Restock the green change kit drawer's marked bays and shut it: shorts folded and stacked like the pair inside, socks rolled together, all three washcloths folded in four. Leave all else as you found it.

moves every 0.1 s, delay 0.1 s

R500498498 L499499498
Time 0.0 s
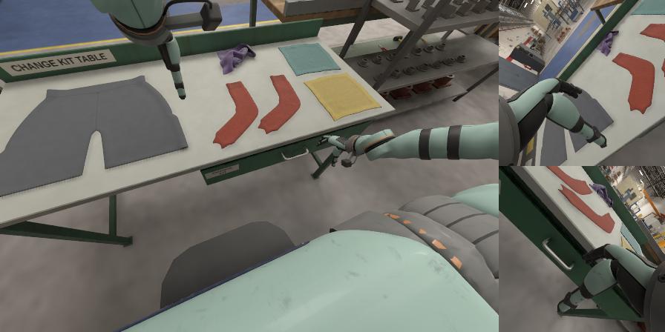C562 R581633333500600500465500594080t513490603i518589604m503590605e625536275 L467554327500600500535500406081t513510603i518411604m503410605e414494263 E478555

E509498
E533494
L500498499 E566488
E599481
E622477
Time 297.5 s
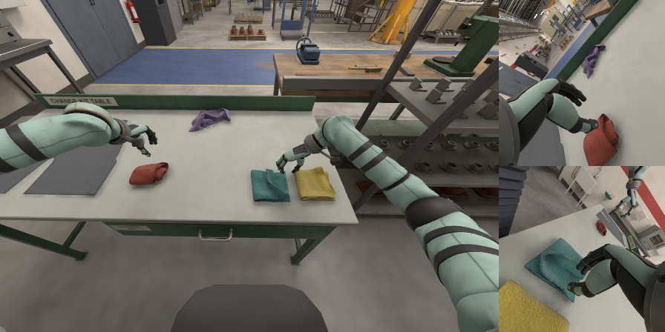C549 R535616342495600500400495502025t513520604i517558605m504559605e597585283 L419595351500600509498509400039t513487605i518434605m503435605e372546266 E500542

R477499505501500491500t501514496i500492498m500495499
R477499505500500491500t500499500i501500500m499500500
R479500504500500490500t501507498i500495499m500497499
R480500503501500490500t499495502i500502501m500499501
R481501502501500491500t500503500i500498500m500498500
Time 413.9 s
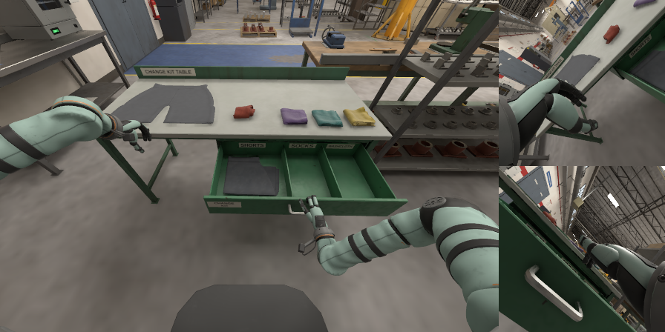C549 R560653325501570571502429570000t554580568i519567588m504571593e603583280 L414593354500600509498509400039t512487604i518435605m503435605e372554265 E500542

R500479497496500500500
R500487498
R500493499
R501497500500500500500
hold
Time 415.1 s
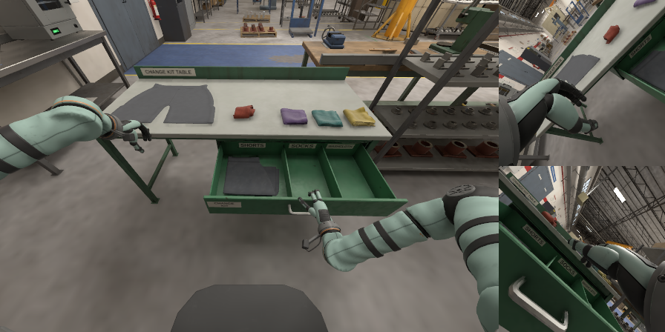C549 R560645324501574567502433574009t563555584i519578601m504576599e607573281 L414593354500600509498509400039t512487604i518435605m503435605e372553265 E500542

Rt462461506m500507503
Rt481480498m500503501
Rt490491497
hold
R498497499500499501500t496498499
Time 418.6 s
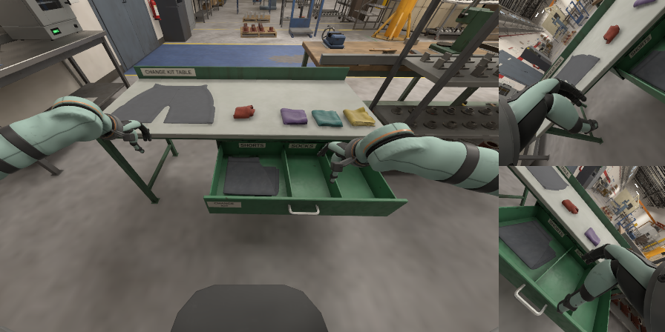C549 R559594329498600507498493600080t513489603i518589604m503590605e625551264 L414593354500600509498509400039t512487604i518435605m503435605e372554265 E500542

R502497500
hold
hold
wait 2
E511499
E536495
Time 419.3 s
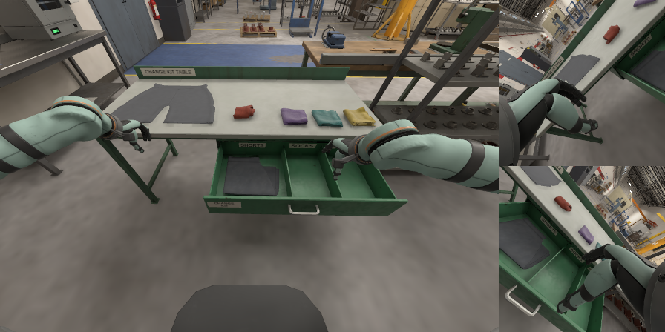C549 R561593330500600508502492600080t513489603i518589604m503590605e625550263 L415593354500600509498509400039t512487604i518435605m503435605e372553265 E500542

E570491
E601486
E622483
E628482
E618483
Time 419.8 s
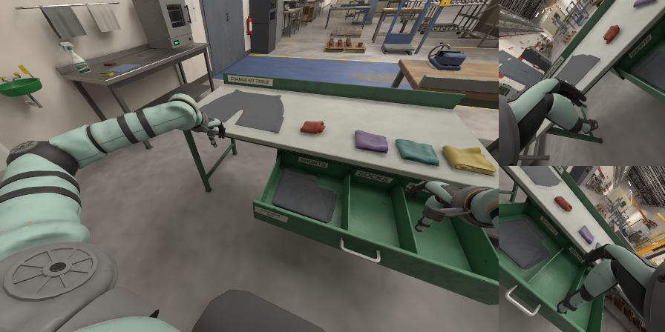C545 R600594291504600507546492588080t513489603i518589604m503590605e628552203 L479594377504600508454509412039t512487604i518435605m503435605e401555316 E527538

E594487
E559492
hold
hold
hold
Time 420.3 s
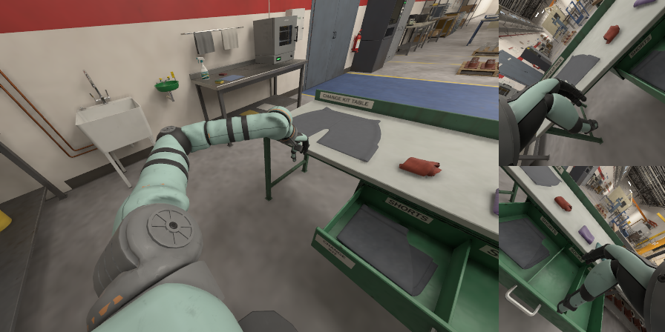C540 R616596245506600505577492563080t513489603i518589604m503590605e608554154 L539596372507600505423509437039t512487604i518435605m503435605e444557347 E550535

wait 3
E498500
E484503
E457509
E423515
E393521
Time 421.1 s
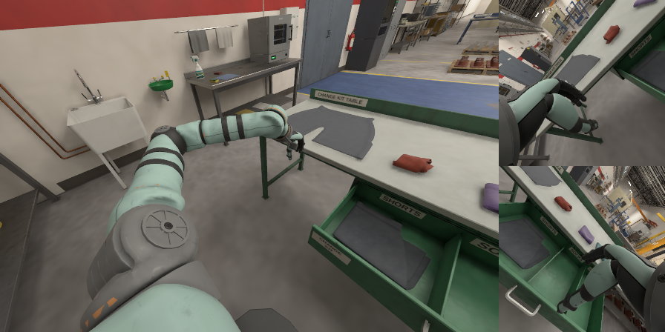C541 R615596253506600506573492568080t513489603i518589604m503590605e612553161 L531596375507600506427509432039t512487604i518435605m503435605e437557343 E546536

E375525
E373526
E386523
E413517
E448510
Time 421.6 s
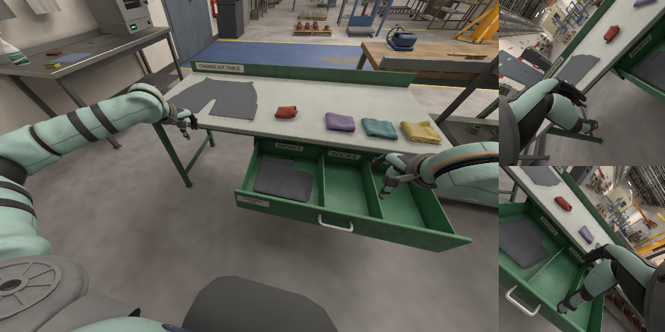C550 R578592317501600508519492598080t513489603i518589604m503590605e629550241 L438592367502600509480509402039t512487604i518435605m503435605e380553287 E510543

hold
hold
hold
hold
hold
hold
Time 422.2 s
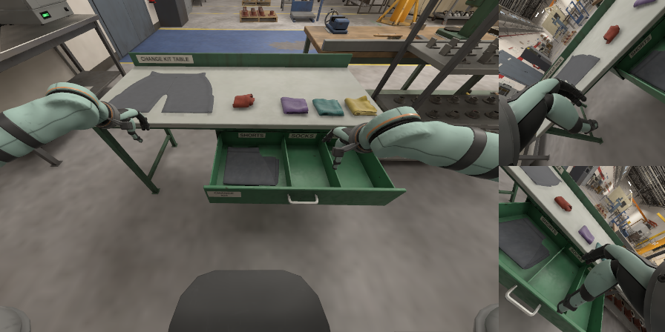C552 R560592331500600508502492600080t513489603i518589604m503590605e625549265 L414592354500600509498509400039t512487604i518435605m503435605e372552265 E500545

hold
B500503500
B501508500
B503514500
B504520500
B504525500
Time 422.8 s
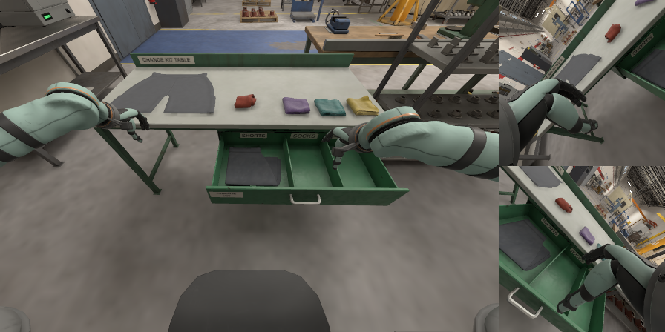C552 R560592331499600508502492600080t513489603i518589604m503590605e624549265 L414591354500600509498509400039t512487604i518435605m503435605e371552265 E500545

B505529500
B506534500
B506539499
B507544499
B508548500
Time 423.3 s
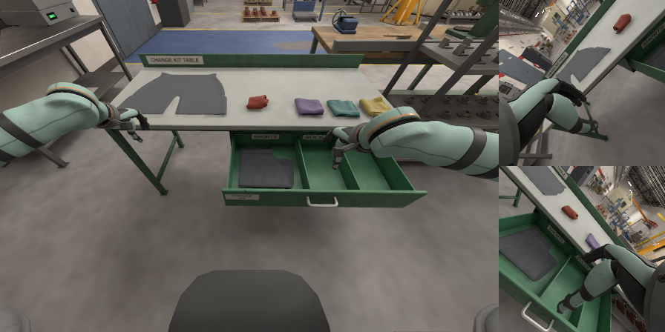C552 R560592331500600508502492600080t513489603i518589604m503590605e626549264 L414591354500600509498509400039t512487604i518435605m503435605e373552265 E500545

B509552500
B510555500
B510558500
B511561500
B511564499
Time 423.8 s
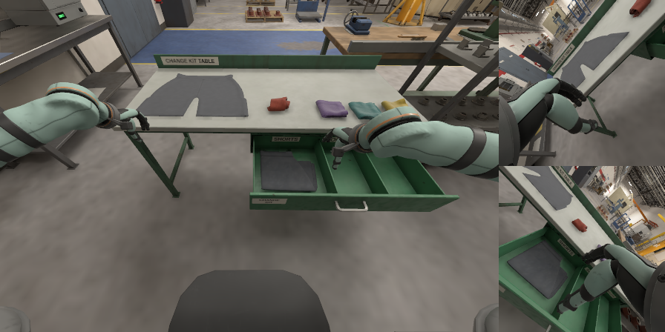C552 R560592331500600508502492600080t513489603i518589604m503590605e628549264 L414592354500600509498509400039t512487604i518435605m503435605e375552264 E500545

B511566499
B512568500
B512570500
B512571500
B512571500
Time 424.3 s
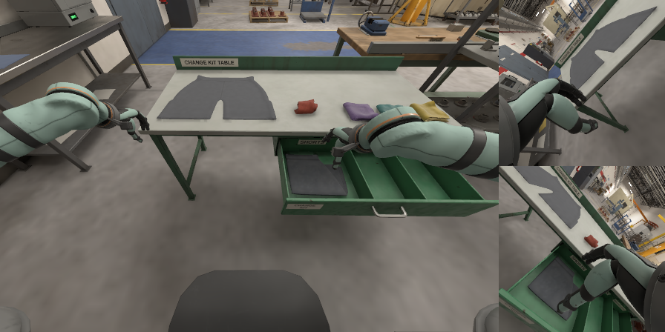C552 R560592331500600508502492600080t513489603i518589604m503590605e628549264 L414592354500600509498509400039t512487604i518435605m503435605e375552264 E500545

B512571499
B512570499
B512570500
B512569500
B512568499
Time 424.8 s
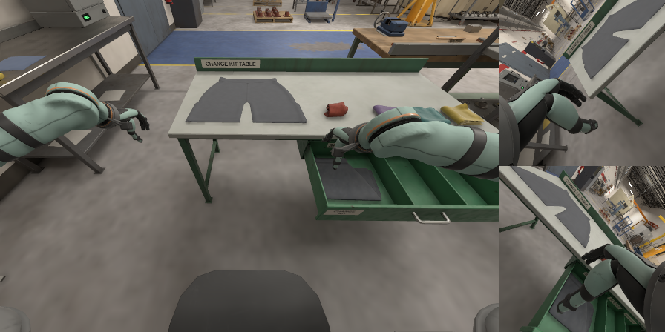C552 R560592331500600508502492600080t513489603i518589604m503590605e628549264 L414592354500600509498509400039t512487604i518435605m503435605e375552264 E500545

B511566500
B511563500
B510560500
B510558499
B509554499
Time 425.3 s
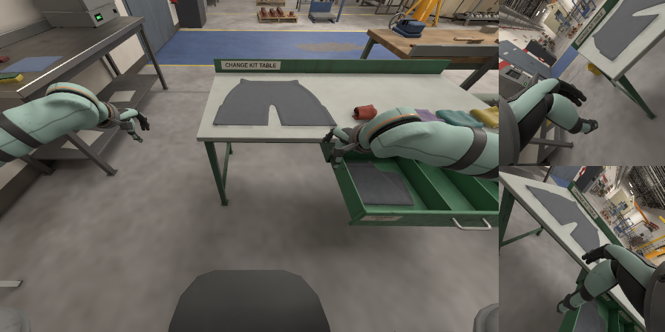C552 R561592330500600508502492600080t513489603i518589604m503590605e628549264 L414592354501600509498509400039t512487604i518435605m503435605e375552264 E500545

B509550500
B508547500
B507543500
B506538500
B506533500
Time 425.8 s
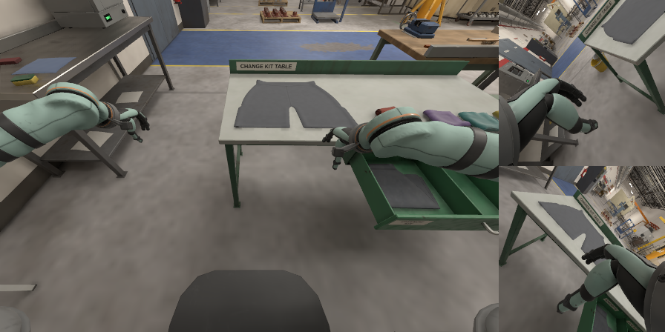C552 R561592330500600508502492600080t513489603i518589604m503590605e627549264 L414592354501600509498509400039t512487604i518435605m503435605e374552264 E500545

B505528500
B504523500
B503517500
B502512499
B501507499
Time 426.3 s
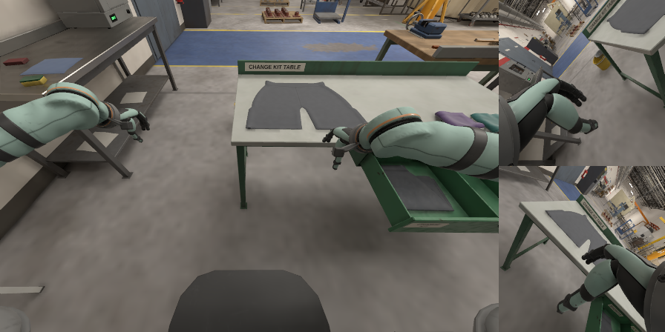C552 R561592330500600508502492600080t513489603i518589604m503590605e626549264 L414592354501600509498509400039t512487604i518435605m503435605e373552265 E500545

hold
B501502498
B502506495
B503510492
B504514490
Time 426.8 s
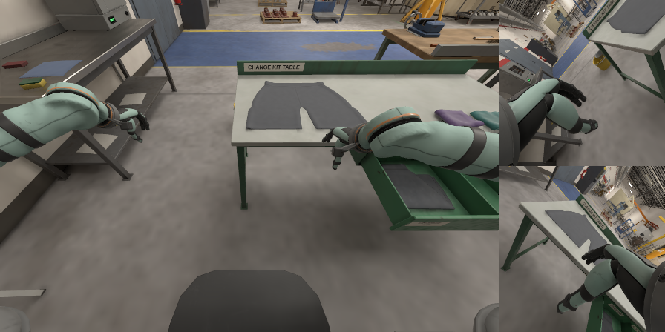C552 R560592331499600508502492600080t513489603i518589604m503590605e624549265 L414591354500600509498509400039t512487604i518435605m503435605e371552265 E500545

B506518487
B507522484
B508525481
B510528478
B511532475
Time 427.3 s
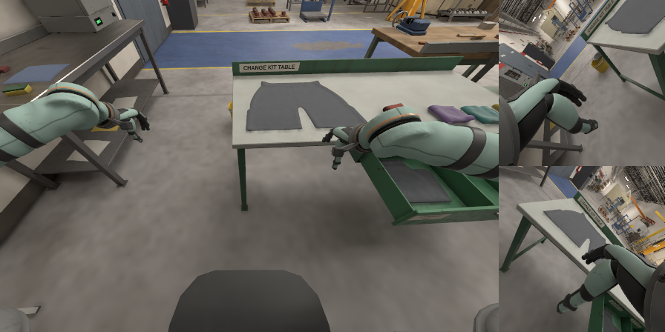C552 R560592331500600508502492600080t513489603i518589604m503590605e625549266 L414592354500600509498509400039t512487604i518435605m503435605e372552264 E500545

B511535473
B513538471
B514541468
B515544466
B516547464
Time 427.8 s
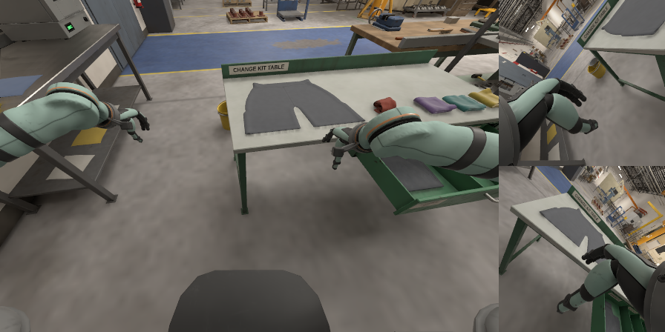C552 R560592331500600508502492600080t513489603i518589604m503590605e626549266 L414592354500600509498509400039t512487604i518435605m503435605e373552263 E500545

B517550462
B518553459
B519555458
B520557456
B521559454
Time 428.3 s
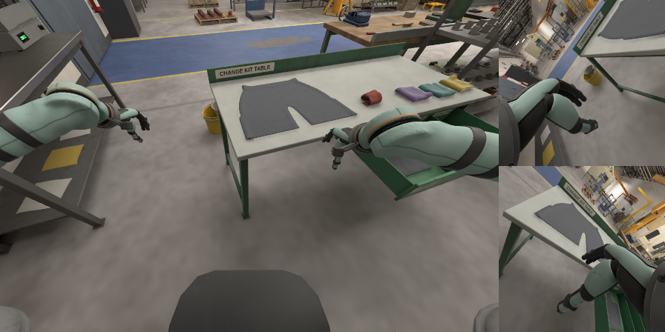C552 R560592331500600508502492600080t513489603i518589604m503590605e627549266 L414592354500600509498509400039t512487604i518435605m503435605e374552262 E500545

B522560453
B522562452
B523564450
B524566449
B524567449
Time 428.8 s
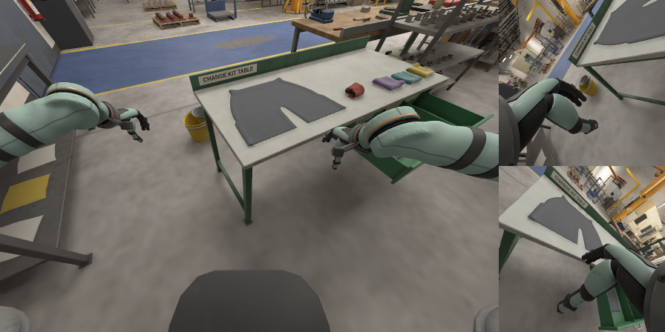C552 R560592331500600508502492600080t513489603i518589604m503590605e627549267 L414592354500600509498509400039t512487604i518435605m503435605e374553262 E500545

B524567448
B525568447
B525569446
B525570446
B525570446
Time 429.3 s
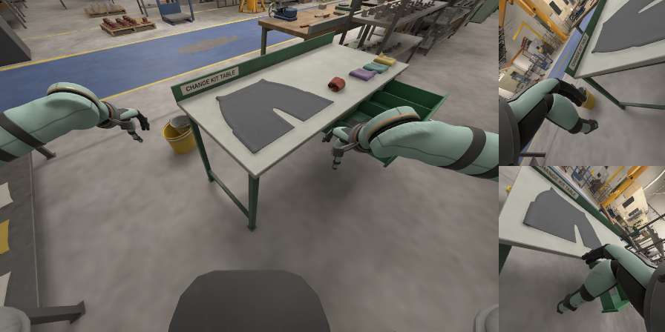C552 R560592331500600508502492600080t513489603i518589604m503590605e627549267 L414592354500600509498509400039t512487604i518435605m503435605e375552262 E500545

B525569446
B525569447
B525569447
B525568447
B525568447
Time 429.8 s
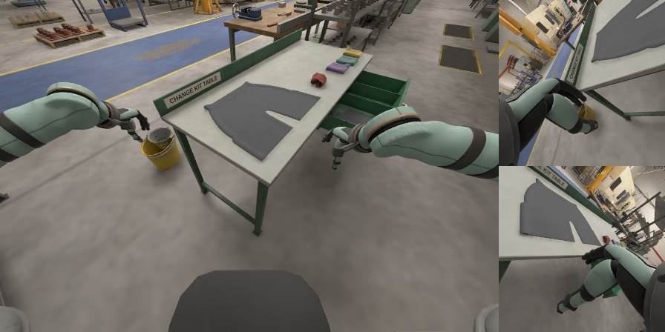C552 R560592331500600508502492600080t513489603i518589604m503590605e628549267 L414592354500600509498509400039t512487604i518435605m503435605e375552262 E500545

B524567448
B523565449
B523564450
B522563452
B522561453
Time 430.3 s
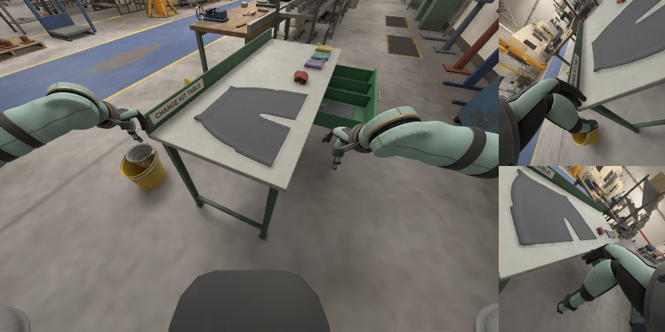C552 R560592331500600508502492600080t513489603i518589604m503590605e628549266 L414592354500600509498509400039t512487604i518435605m503435605e375552262 E500545

B521559454
B520557456
B519555458
B518552459
B517550461
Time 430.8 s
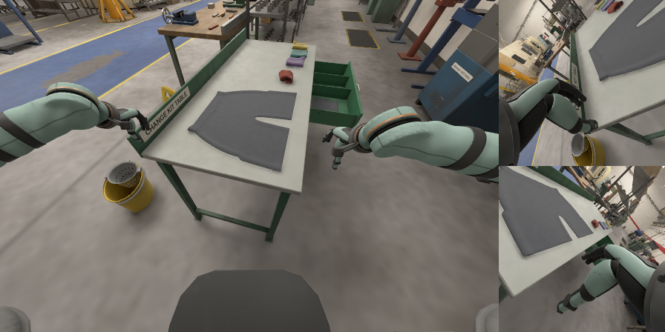C552 R561592331500600508502492600080t513489603i518589604m503590605e627549266 L414592354500600509498509400039t512487604i518435605m503435605e374552262 E500545

B517547464
B516545466
B514542468
B513538470
B512535473
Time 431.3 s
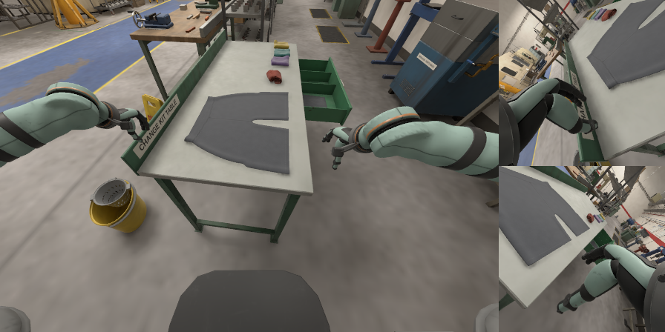C552 R561592331500600508502492600080t513489603i518589604m503590605e627549265 L414592354501600509498509400039t512487604i518435605m503435605e374552263 E500545

B511532475
B509529478
B508525481
B507522483
B506518486
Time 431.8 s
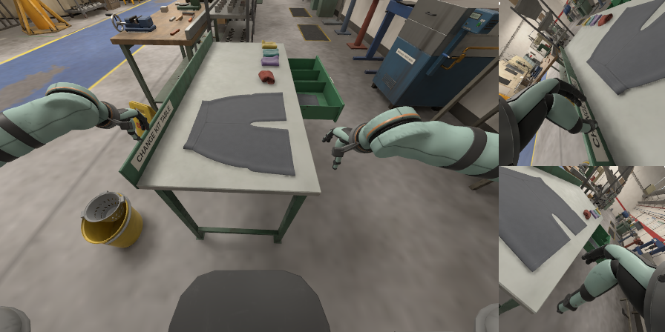C552 R561592331500600508502492600080t513489603i518589604m503590605e626549265 L414592354501600509498509400039t512487604i518435605m503435605e373552264 E500545

B505514489
B503511492
B502507494
B501503497
hold
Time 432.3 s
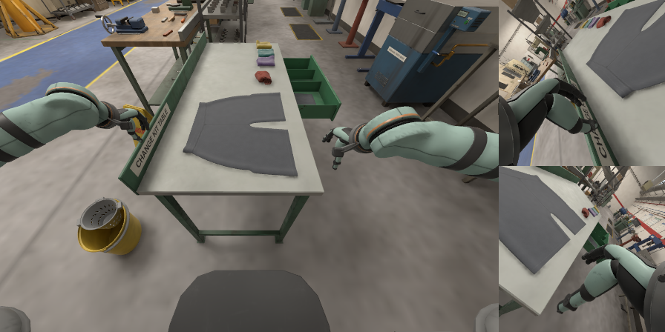C552 R561592330500600508502492600080t513489603i518589604m503590605e625549265 L414592354501600509498509400039t512487604i518435605m503435605e372552265 E500545

hold
R500501500t500509502i500496501m500496500 L503500500
R497504501t500515502i500491501m500491500 L504504503
R493508503t500516501i500488501m500489500 L506508506
R491512505t500512500i500488500m500489500 L510512509
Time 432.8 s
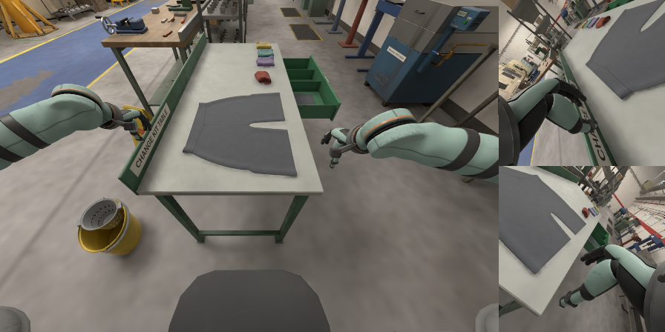C552 R559593331500600508502492600071t513499605i518582606m503584605e624550266 L415593355500600509498509400039t512487604i518435605m503435605e372553266 E500545

R490515506t500510500i500489500m500488500 L513515511499500500500
R488518507499500500500t500505500i500490500m500488500 L515517512
R488518507t500507500i500499500m500499500 L515518513
R488518506t501520497i500492499m500497499 L515518513500500500500
R487518506500500500500t500502500i500497500m500496500 L515518513
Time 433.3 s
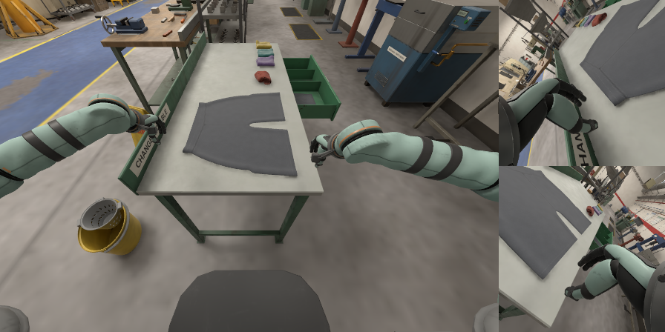C552 R553603335500600507502493600045t513513605i518569606m503571606e619558272 L423603362500600507498507400039t512487604i518435605m503435605e378561274 E500545

R487518507t501511498i500489499m500491499 L515518513500500500500
R488518507t499492501i500501500m500497500 L515518513
R488519507500500500500i500502500 L515518512
R488519507 L515518512500500500500
R488517507500500500500t500496500 L515517513499500500500
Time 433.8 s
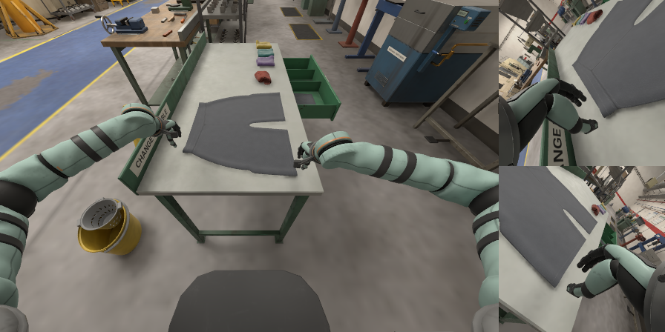C552 R546615340500600506502494600037t513516605i518565605m503565605e613568278 L431614370500600506498506400039t512487604i518435605m503435605e386570282 E500545

R489515506 L514515512
R490513505500500500500 L512513509
R493509503 L508509506
R496505501 L505504503
L502501500
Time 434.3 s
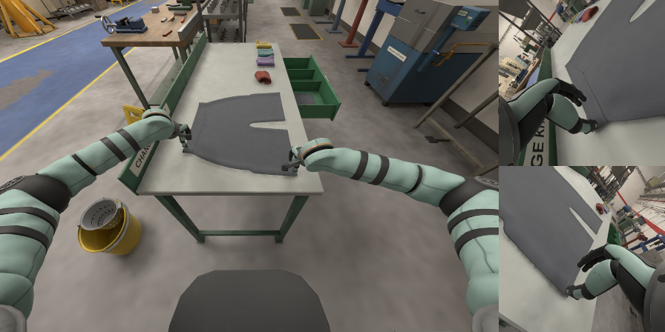C553 R541622343500600506502494600040t513513605i518566605m503566605e607574281 L437622375500600505498505400039t512487604i518435605m503435605e395575287 E500545

L501499499
hold
hold
R500501499 L500500499
R500503500 L500502499
R500506500 L500506499
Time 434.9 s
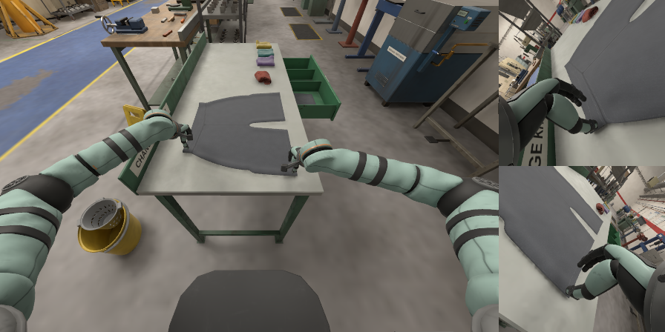C552 R541623343500600506502494600040t513513605i518566605m503566605e606575281 L438623376500600505498505400039t512487604i518435605m503435605e396575288 E500545

R500510499 L500510499
R500513499 L500513499
R500514500 L500514498
R500513500 L500513498
R500511499 L500511499
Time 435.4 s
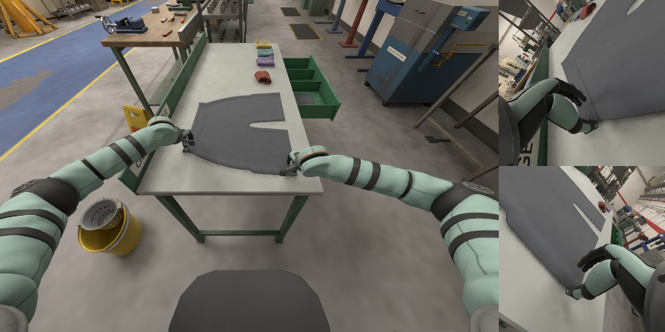C552 R541630344500600506502494600040t513513605i518566605m503566605e605579281 L438630376500600505498505400039t512487604i518435605m503435605e397579287 E500545

R501507499 L501507499
R501504499 L500503499
hold
L500499499
Lm501499500
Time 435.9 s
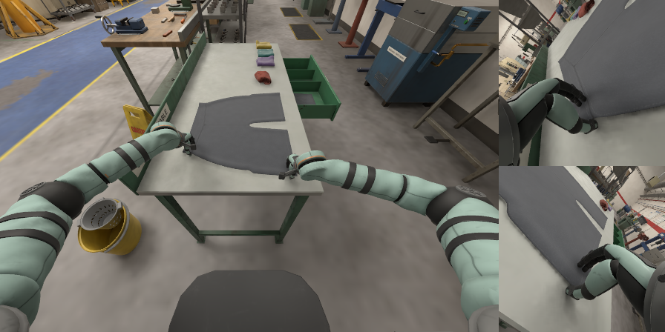C552 R541634344500600506502494600040t513513604i518566605m503566605e605581280 L438634376500600506498506400039t512487604i518435605m503435605e398581287 E500545

hold
Rt500503500i500497500m500498500 Lt500497500i500503500m500503500
Rt500505500i500495500m500495500 Lt500495500i500505500m500505500
R500500499500500500500i500495500 Li500505500m500505500
Rt500505500i500495500m500495500 Lt500495500i500505500m500505500
Rt500505500i500495500m500495500 Lt500496500i500506500m500505500
Ri500495500m500495500 Lt500496500i500506500m500505500
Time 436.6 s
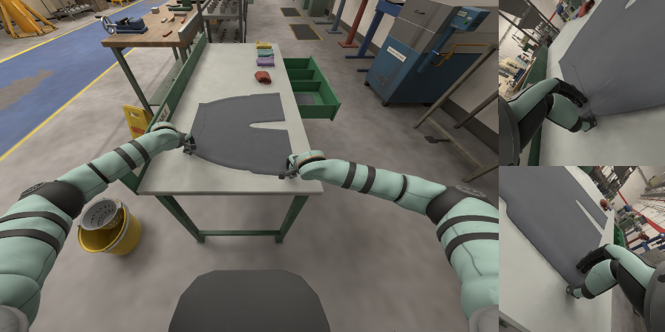C552 R541634344500600505502495600032t512516605i518561605m503561605e604581280 L438634376500600506498506400031t512482605i518439605m504439605e398581287 E500545

Rt500505500i500495500m500495500 Lt500496500i500506500m500506500
Rt500505500i500494500m500495500 Lt500495500i500506500m500506500
Rt500505500i500494500m500495500 Lt500495500i500507500m500506500
Rt500506500i500494500m500495500 Lt500495500i500507500m500506500
Rt500506500i500494500m500495500 Lt500495500i500507500m500506500
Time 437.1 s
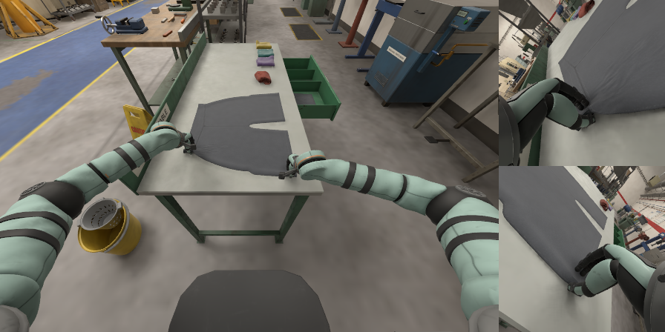C552 R541634344500600505502495600021t512520605i518553606m504554605e604581280 L438634376500600506498506400018t513477605i518447606m504446606e398581287 E500545

Rt500507500i500493500m500495500 Lt500495499i500508499m500506499
Rt500507500i500492500m500495500 Lt500494500i500508499m500506500
Rt500507500i500491499m500495500 Lt499494500i500508499m500506500
Rt500507500i500490498m500494500 Li499507498m500506500
Rt500507499m500494499 Lt499493499m500507499
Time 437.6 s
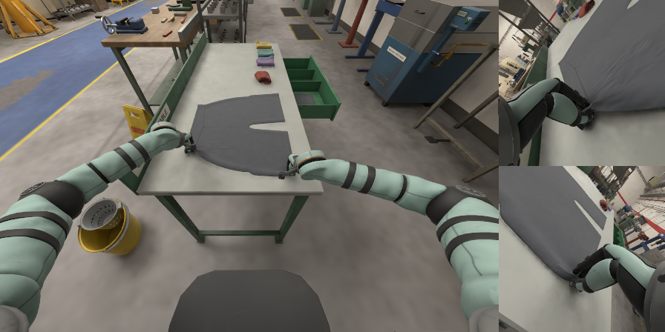C552 R541634344500600506502494600007t513527605i518547607m504547606e604581280 L438633376500600506498506400005t513472605i518456606m504453606e398581287 E500545

Rt500508499i499494498m500494499 Lt500496499i499503499m500508499
Rt500505499m500494499 Lt500487496i499507497m500505497
Rt500503499 Lt502472488i498516492m501509494
Rt502519493i498488495m501494497 Lt505459478i497525485m501513491
Rt504533484i497480489m501490494 Lt506457474i496527483m501515491
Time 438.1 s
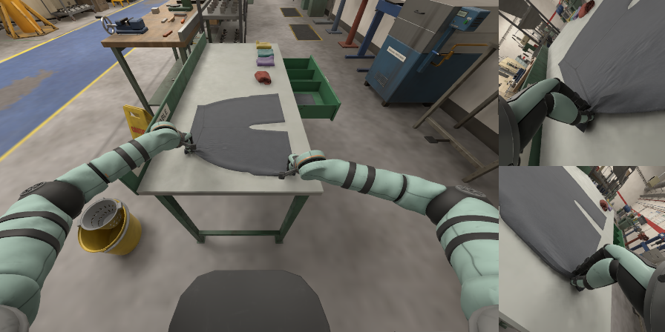C552 R541633344500600506502494600000t513530606i518542606m503542606e604581280 L438633376500600506498506400002t513472606i518459605m503457606e398581287 E500545

Rt506542474i496473483m501487491
hold
Rt506540475 Lm501514491
Ri496474484
hold
Lt506459475
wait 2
R500499498 L500500498
R500498496 L500499496
R500494492501500500500e503496499 L499497492
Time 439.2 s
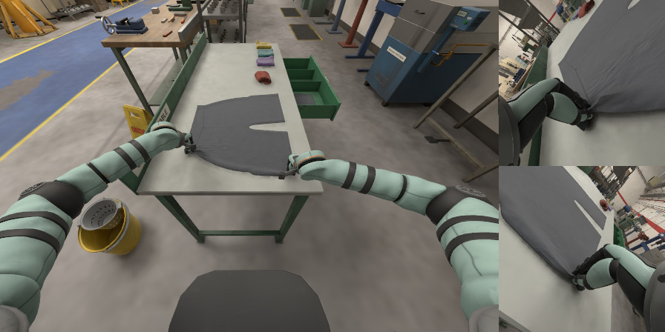C552 R541634344500600506502494600000t512533605i518541605m504541605e604581280 L438633376500600506498506400000t513470605i518459605m503458605e398581287 E500545

R500491488502500500500 L499495489501500501500
R500488486502500500500 L500493487502500500500
R500487484502500500500 L500492485502500500500
R500487484502500500500 L500492485502500500500
R500486486502500500500 L500492486502500500500
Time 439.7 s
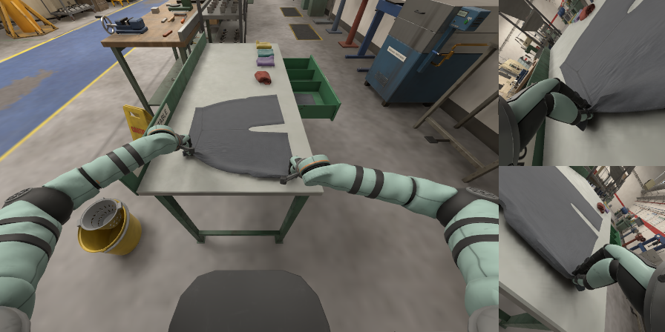C552 R541629338500600509502491600000t512533605i518541605m504541605e608579278 L438631370500600508498508400000t513470605i518459605m503458605e393581283 E500545

R501486487502500500500 L500491487
R501486487502500500500 L500491486501500500500
R500486487502500500500 L500491486502500500500
R500486489 L500492488
R500491493 L500495492501500500500
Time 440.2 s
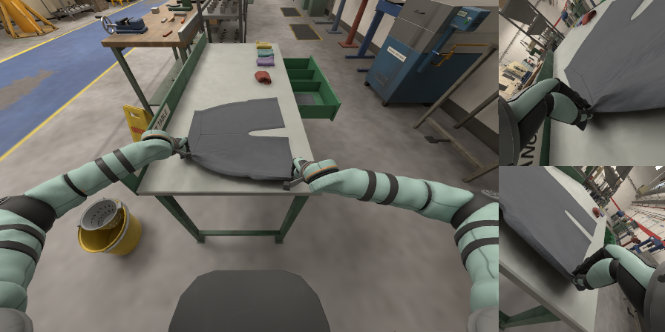C552 R541622331500599513502487599000t512533605i518541605m504541605e611578276 L437627363500599512498512401000t513470605i518458605m503458605e388580278 E500545

L500497497
hold
R500499499501500500500
hold
R500498499500500500500
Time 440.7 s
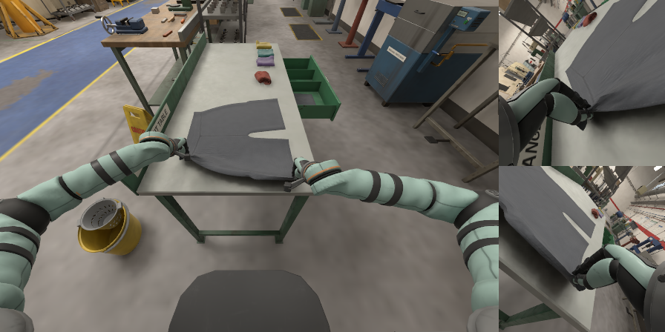C552 R541620330500599513502487599000t512533605i518541605m504541605e611577275 L437626361500599512498512401000t513470605i518458605m503458605e387580277 E500545

hold
hold
hold
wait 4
R501492495 L500495494e497496499
R501486491501500500500 L500491489501500500500e493494496
